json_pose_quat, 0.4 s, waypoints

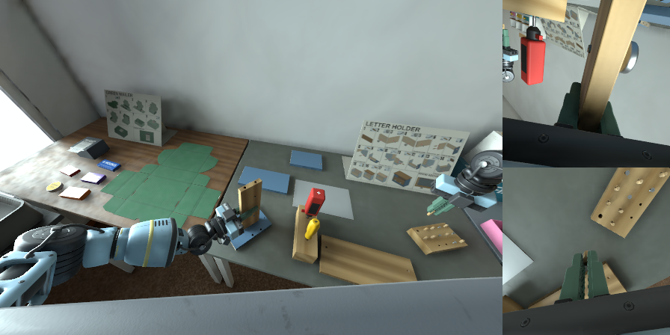R 387 -622 937, 1 -1 -100, -67 -74 0, 6. L 458 -27 894, 52 -85 2, 85 52 0, 16. Base. Head -3 45. Camera 124 -4 1422, 71 -4 -70, -5 -100 0
{"right": {"position": [0.387, -0.622, 0.937], "rotation": [0.001, 0.933, -0.359, 0.004], "gripper": 0.006}, "left": {"position": [0.458, -0.027, 0.894], "rotation": [0.621, 0.343, 0.612, -0.349], "gripper": 0.016}, "base": [0.000, 0.000, 0.000], "head": [-0.052, 0.778]}

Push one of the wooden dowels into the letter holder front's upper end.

{"right": {"position": [0.397, -0.545, 1.028], "rotation": [0.000, 0.933, -0.359, 0.002], "gripper": 0.000}, "left": {"position": [0.459, -0.028, 0.893], "rotation": [0.618, 0.344, 0.615, -0.348], "gripper": 0.000}}
